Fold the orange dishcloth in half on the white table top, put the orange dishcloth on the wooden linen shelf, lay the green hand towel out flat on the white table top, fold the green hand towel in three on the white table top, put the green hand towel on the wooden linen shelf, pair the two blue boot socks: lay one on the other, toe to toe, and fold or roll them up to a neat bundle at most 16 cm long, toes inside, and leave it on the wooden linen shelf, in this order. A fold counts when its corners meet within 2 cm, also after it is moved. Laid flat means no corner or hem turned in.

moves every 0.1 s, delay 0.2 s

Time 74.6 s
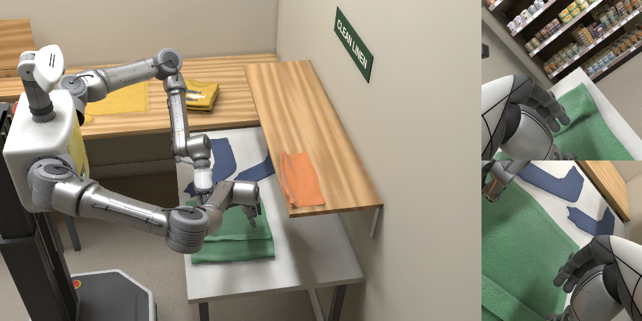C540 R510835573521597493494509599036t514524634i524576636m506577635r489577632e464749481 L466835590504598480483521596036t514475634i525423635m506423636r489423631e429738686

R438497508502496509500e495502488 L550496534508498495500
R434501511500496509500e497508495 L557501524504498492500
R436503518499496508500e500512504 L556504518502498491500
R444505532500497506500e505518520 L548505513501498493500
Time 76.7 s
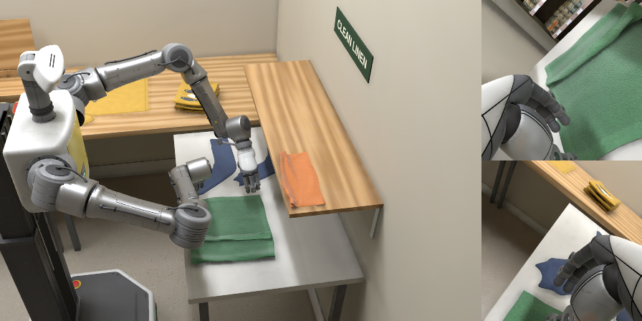C540 R457836610500600501485499599036t514524634i524576636m506577635r489577632e464764499 L508836618515599500478503598036t514475634i525423635m506423636r489423631e441724665

Ri500498500r500499500 Lm500501500r500501500
R501499491t500503501i500495500m500496500r500495500 L499499491500500501500t501496500i500504500m500504500r500504500
R504499479501500500500t501506501i500494500m500493500r500494500 L500499478t501493500i500507500m500508500r500507500e505507490
R507499465t501509501i500494500m500490500r500494500 L501498463501500501500t502490500i500510500m500506500r500505500e507510486
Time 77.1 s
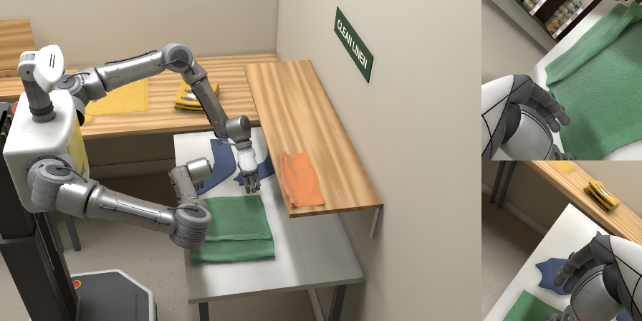C540 R457836610500600501485499599035t514524634i524575636m506577635r489577632e464764499 L509836618514599500478503598036t514475634i525423635m506423636r489423631e441724665

R509499455501500500500t501506500i500493500m500495500r500494500 L502498453502500502500t501496500i500505500m500506500r500505500e511508474
R510498449501500500500t501506500m500495500r500495500 L502497447502501502500t500497500i500505500m500505500r500505500e514505463
R510499448501500501500t501505499i500496499m500498500 L501497445501501502500t500501500i500501500m500501500e514503457
R511499449501500501500t501512497i500493498m500496499 L501498446t500494499i499505499m500501499e513503454
